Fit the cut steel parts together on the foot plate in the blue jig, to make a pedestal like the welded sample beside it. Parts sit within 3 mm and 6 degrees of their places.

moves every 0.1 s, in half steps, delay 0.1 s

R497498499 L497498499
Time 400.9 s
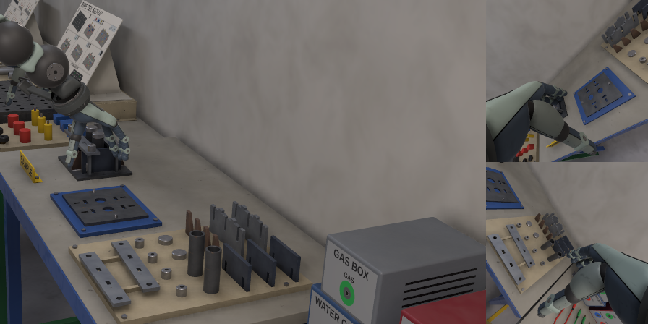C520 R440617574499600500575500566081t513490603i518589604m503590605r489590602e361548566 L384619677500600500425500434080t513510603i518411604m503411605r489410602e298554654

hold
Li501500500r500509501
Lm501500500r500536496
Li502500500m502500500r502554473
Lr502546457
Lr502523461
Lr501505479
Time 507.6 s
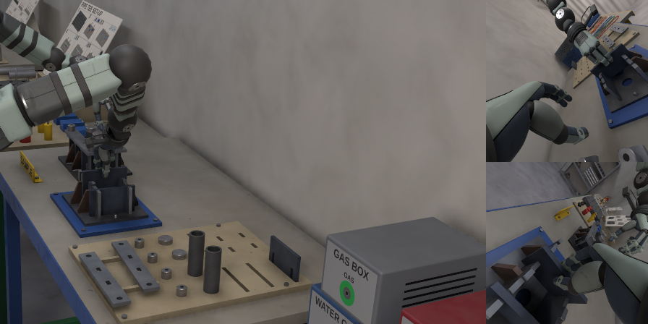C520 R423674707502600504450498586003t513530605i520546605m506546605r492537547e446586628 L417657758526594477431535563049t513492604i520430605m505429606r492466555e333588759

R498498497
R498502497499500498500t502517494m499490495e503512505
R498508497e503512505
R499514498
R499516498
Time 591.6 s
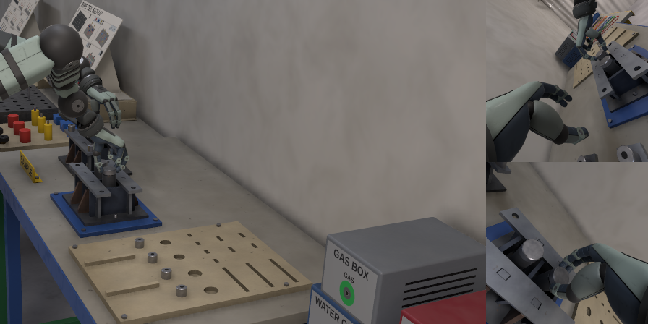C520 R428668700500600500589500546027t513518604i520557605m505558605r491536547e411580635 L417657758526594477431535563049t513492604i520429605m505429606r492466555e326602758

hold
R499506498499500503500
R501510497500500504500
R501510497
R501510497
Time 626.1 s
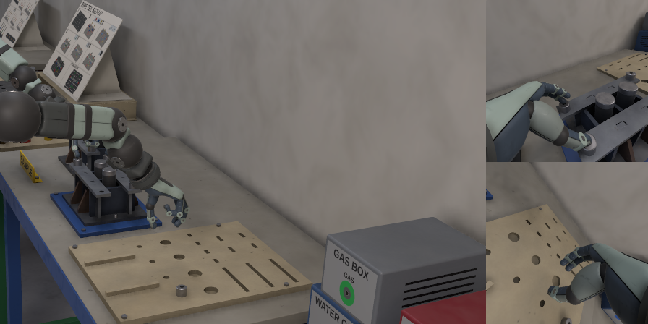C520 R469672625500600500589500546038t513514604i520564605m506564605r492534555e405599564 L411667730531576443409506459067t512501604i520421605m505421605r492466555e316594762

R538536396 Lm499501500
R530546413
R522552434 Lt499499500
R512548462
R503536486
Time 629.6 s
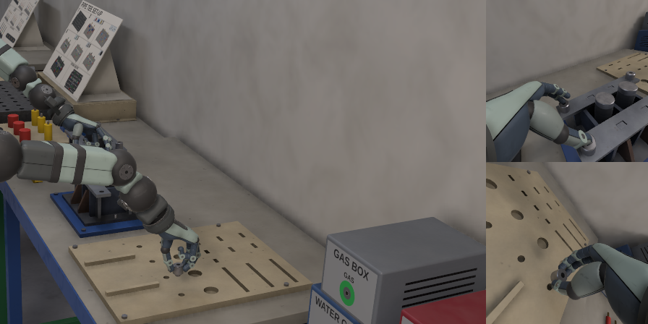C520 R476682604498600501589502546016t513524604i519553605m505551605r492534552e400612556 L411667730531576442409506459067t513500605i520421605m505421604r492466555e316594762

R434458598502500506500r500500498
R432466602503500508500i499494498r500500498
R430470603503500508500r500501498
R430470603503500508500
R432470602504500510500 Lt499500501
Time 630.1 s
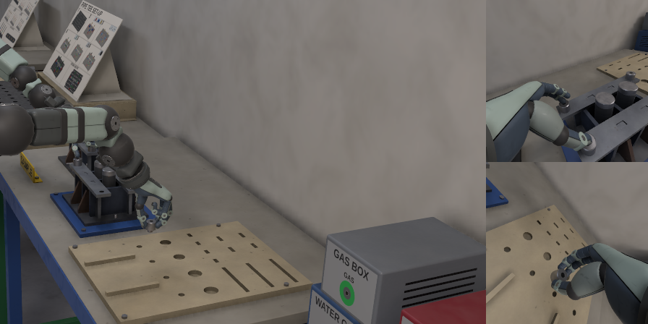C520 R459671630492600502589506546015t513524604i520553605m505551605r492534549e405600563 L411667730531576443409506459067t513501604i520421605m506421605r492466555e316594762

R432472602504500510500
R430472603503500508500r499501499
R430474603503500508500 Lm499500500
R432478602503500508500
R434488601504500507500
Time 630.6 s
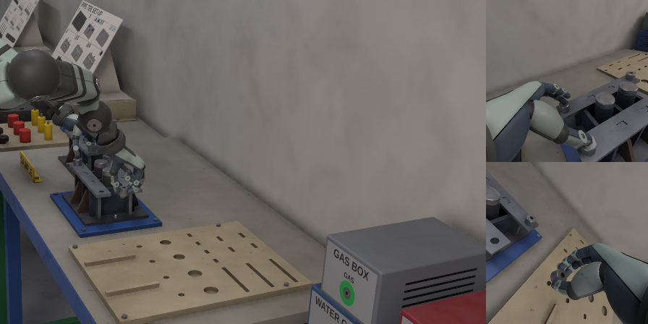C520 R441663658485599504588512546015t513524604i520553605m505551605r491535547e411581585 L411667730531576442409506459067t513500605i520421605m506421605r492466555e316594762

R440506589504500507500
R451524573504500507500 Lm499499501
R470534542
R487534517501500502500
R497520502
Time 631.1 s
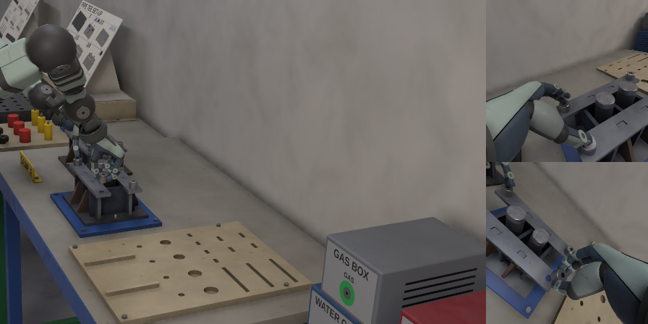C520 R427665679480598506587515547015t513524604i520553605m505551605r491536547e413576608 L411667730531576442409506459066t513500605i520421605m506421605r492466555e316594762

Lt499501499
Lm498499500
hold
Rt499513496r500501499
hold
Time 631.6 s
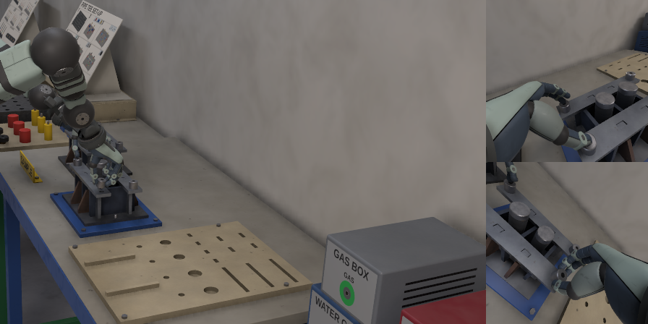C520 R426669680479598506587516546015t513524604i520553605m505551605r491536547e414577610 L411667730531576443409507459067t512501604i520421605m505421606r492466555e316594762

R502500499 Lt500499501m499500500
R502502499
Lm499500499
hold
hold
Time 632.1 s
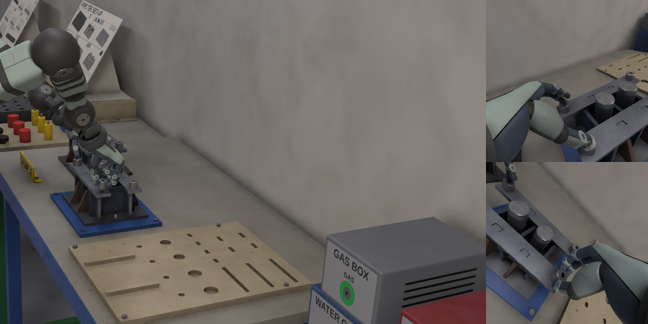C520 R427670680479598506587516547015t513524604i520553605m505551605r491537546e414578610 L411667730531576442409507459067t513501605i520421605m505421605r492466555e316594762

hold
hold
hold
R499502498500502500500 Lm499500501
R499506498499504498500 Lt499499499
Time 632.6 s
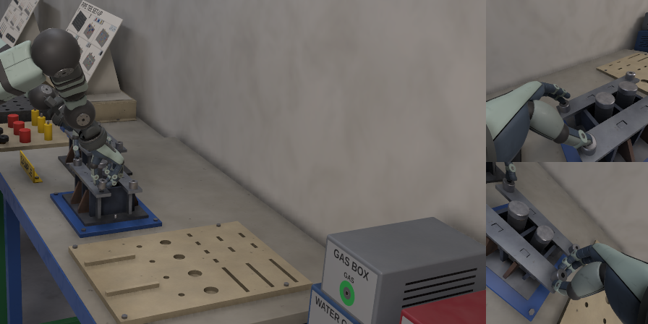C520 R427670680479598506587516546015t513524604i520553605m505551605r491537546e414578610 L411667730531576442409506459067t513501605i520421605m505421605r492466555e316594762

hold
R499502498 Lm500500501
R503500498
R505500497 Lt500501500
R502502499500500496500
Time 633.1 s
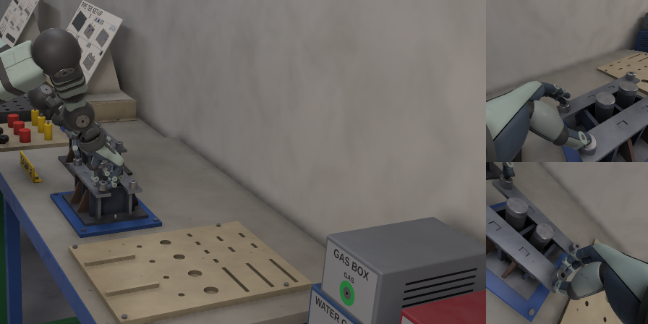C520 R427671680480598506588515545015t513524604i520553605m505551605r491537546e414578611 L411667730531576443409507459066t512500604i520421605m505421605r492466555e316594762

R497504499496500490500 Lt500501501
R491506501493500481500 Lm499500500
R488504500490500473500
R489504502492500476500e491494553
R493502500495500484500
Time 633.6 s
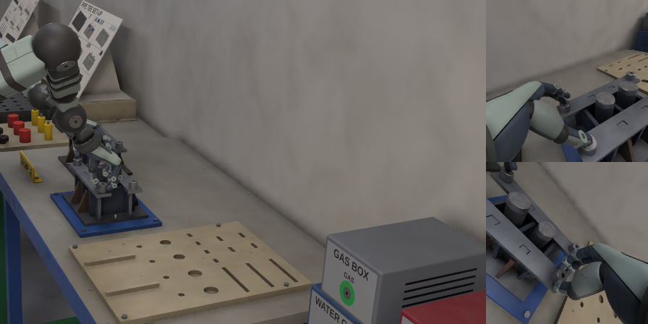C520 R427672680490599503589508545015t513524604i520553605m505551606r491537546e413576619 L411667730531576443409507459067t513501605i520421605m505421605r492466555e316594762

R496500498499500491500
R498500497500500496500 Lm499500500
Lt499500499
hold
hold
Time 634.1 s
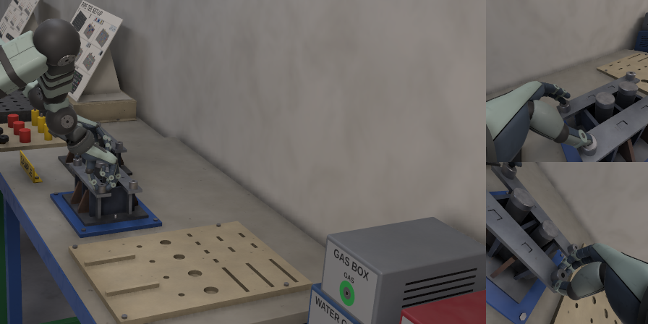C520 R426672680501600500590499545015t512524604i520553605m505551606r491537546e412575624 L411667730531576443409506459067t513501605i520421605m505421605r492466555e316594762

hold
Lt499499500
R498500497
hold
hold
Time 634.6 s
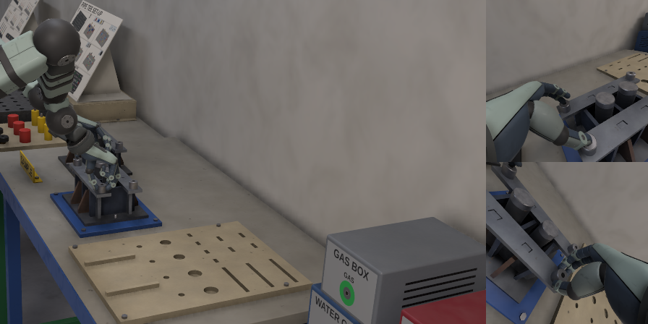C520 R426672680501600500590499545015t512524604i520553605m505551605r491537546e412575624 L411667730531576443409507459067t513501604i520421605m505421605r492466555e316594762

Rt500510498i499495499m500494498
Rt500503499i500498499m500498499
R499498498t500499500i500501500m500501500 Lm499501500
hold
Rt500499500i500501500m500501500 Lt500499501
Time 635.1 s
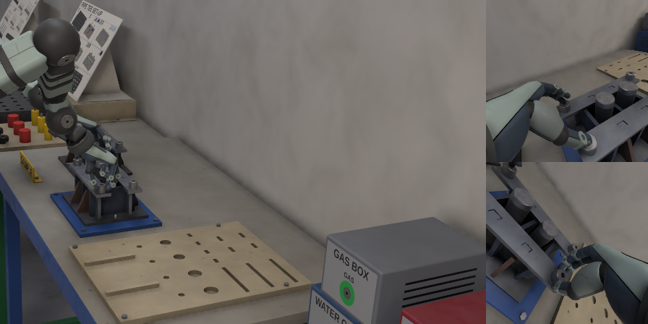C520 R426672680501600500590499545017t513523604i520553605m505552606r491537546e412575624 L411667730531576442409506459067t513501604i520421605m505421605r492466555e316594762

R497494499i500501500m500501500
R498480497t500497500i500503500m500503500
R498462494t500494500i500507500m500508500r500499503 Lt499500500
R499436487t500491500i500510500m500512499r500499504 L497498499
R498416478500498500500t500489500i500512500m500513499r500499504 L497494499
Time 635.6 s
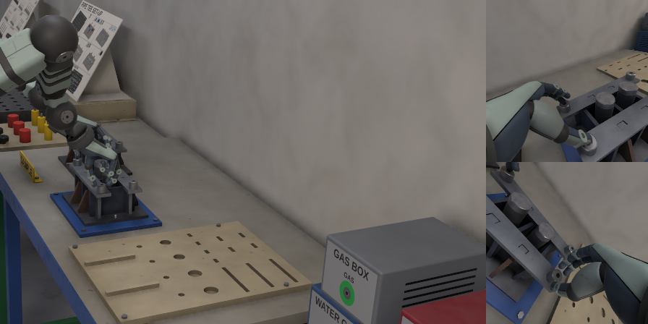C520 R426668679501600500590499545024t513520604i520557605m505556606r491536547e410573621 L411667730531576442409506459067t513500605i520421605m505421605r492466555e316594762

R495404463t500488500i500512500m500512499r500499505 L497482499
R494404449t500488500i500512500m500512500e471470409 L494470502
R495434444500498500500i500508500r501499504e482490415 L485458510m501500500
R496472448 L475454520t501500500
R497506469 L466454536
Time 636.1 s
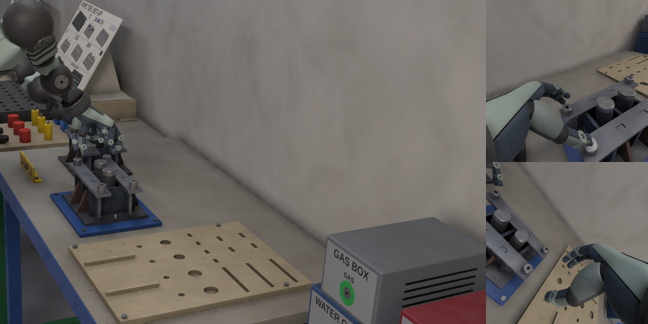C520 R426646669501600500589499546057t512504605i520575605m505574605r491535553e403564600 L410661731531576442409506459066t512500605i520421605m504421605r492466555e313591762

R498524489 L457454544
R498520501r500500501 L457460544
R497508502500500500500 L461470536
R497500499 L474480523
L486488511
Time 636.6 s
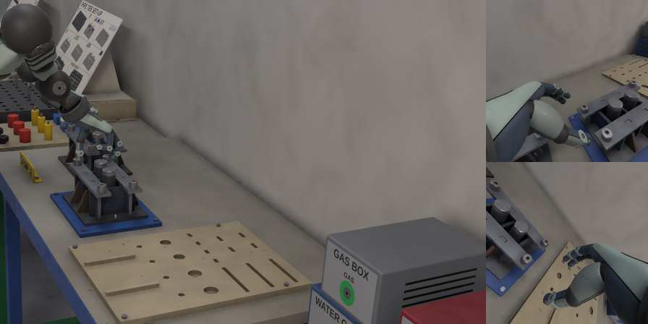C520 R425649666500600500589500546061t512503604i520576605m505576605r492534555e404565597 L400651742531576442409506459066t513500605i520421605m505421605r492466555e298585764

L493494504
hold
hold
hold
hold
